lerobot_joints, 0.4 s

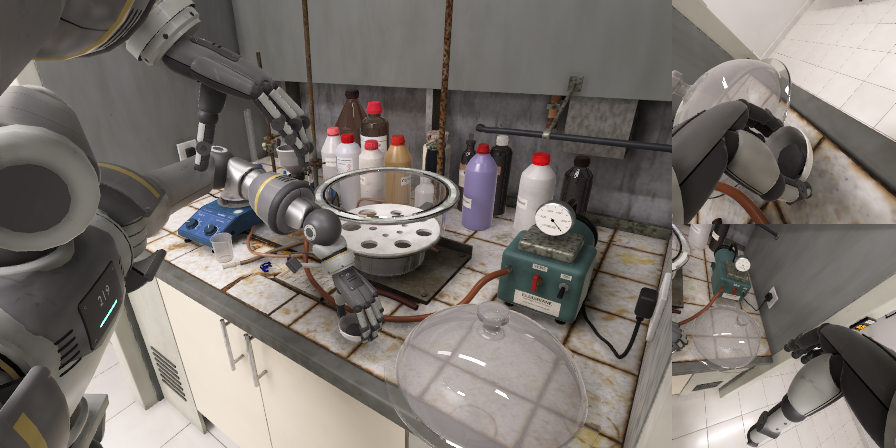R joints 154 25 -78 114 -69 101 -88, 365 5 456, 0 0 -100, 100 0 0, 81, tips 13 -10 103, 18 89 104, 3 90 105, -11 90 102, -24 88 86. L joints 89 76 -95 123 86 -41 -13, 478 218 41, -1 0 -100, -54 84 1, 55, tips 13 -6 105, 18 -73 105, 3 -74 106, -11 -70 102, -23 -71 91. Torso joints 241. Camera 417 -397 574, 6 89 -45, 99 -10 -6
{"right_j1.pos": 154.0, "right_j2.pos": 25.0, "right_j3.pos": -78.1, "right_j4.pos": 114.1, "right_j5.pos": -69.4, "right_j6.pos": 100.5, "right_j7.pos": -87.5, "right_grip.pos": 100, "right_thumb_x.pos": 12.5, "right_thumb_y.pos": -10.3, "right_thumb_z.pos": 103.3, "right_index_x.pos": 17.8, "right_index_y.pos": 89.0, "right_index_z.pos": 104.3, "right_middle_x.pos": 3.3, "right_middle_y.pos": 89.6, "right_middle_z.pos": 105.3, "right_ring_x.pos": -10.6, "right_ring_y.pos": 89.9, "right_ring_z.pos": 102.2, "right_little_x.pos": -23.7, "right_little_y.pos": 87.8, "right_little_z.pos": 85.8, "left_j1.pos": 88.6, "left_j2.pos": 75.7, "left_j3.pos": -94.5, "left_j4.pos": 122.9, "left_j5.pos": 85.7, "left_j6.pos": -41.4, "left_j7.pos": -12.6, "left_grip.pos": 68, "left_thumb_x.pos": 12.8, "left_thumb_y.pos": -6.5, "left_thumb_z.pos": 104.7, "left_index_x.pos": 17.8, "left_index_y.pos": -73.4, "left_index_z.pos": 105.4, "left_middle_x.pos": 3.4, "left_middle_y.pos": -74.0, "left_middle_z.pos": 105.6, "left_ring_x.pos": -10.5, "left_ring_y.pos": -70.1, "left_ring_z.pos": 102.2, "left_little_x.pos": -23.1, "left_little_y.pos": -70.7, "left_little_z.pos": 91.4, "t1.pos": 241.2}

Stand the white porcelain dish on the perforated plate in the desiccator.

{"right_j1.pos": 154.0, "right_j2.pos": 25.0, "right_j3.pos": -78.1, "right_j4.pos": 114.1, "right_j5.pos": -69.4, "right_j6.pos": 100.5, "right_j7.pos": -87.5, "right_grip.pos": 100, "right_thumb_x.pos": 12.5, "right_thumb_y.pos": -10.3, "right_thumb_z.pos": 103.3, "right_index_x.pos": 17.8, "right_index_y.pos": 89.0, "right_index_z.pos": 104.3, "right_middle_x.pos": 3.3, "right_middle_y.pos": 89.6, "right_middle_z.pos": 105.3, "right_ring_x.pos": -10.6, "right_ring_y.pos": 89.9, "right_ring_z.pos": 102.2, "right_little_x.pos": -23.7, "right_little_y.pos": 87.8, "right_little_z.pos": 85.8, "left_j1.pos": 95.2, "left_j2.pos": 78.8, "left_j3.pos": -87.5, "left_j4.pos": 126.7, "left_j5.pos": 90.1, "left_j6.pos": -51.1, "left_j7.pos": -5.2, "left_grip.pos": 49, "left_thumb_x.pos": 12.8, "left_thumb_y.pos": -17.0, "left_thumb_z.pos": 104.5, "left_index_x.pos": 17.7, "left_index_y.pos": -67.4, "left_index_z.pos": 105.5, "left_middle_x.pos": 3.4, "left_middle_y.pos": -69.6, "left_middle_z.pos": 105.4, "left_ring_x.pos": -10.5, "left_ring_y.pos": -68.9, "left_ring_z.pos": 102.2, "left_little_x.pos": -23.2, "left_little_y.pos": -70.8, "left_little_z.pos": 91.4, "t1.pos": 241.2}
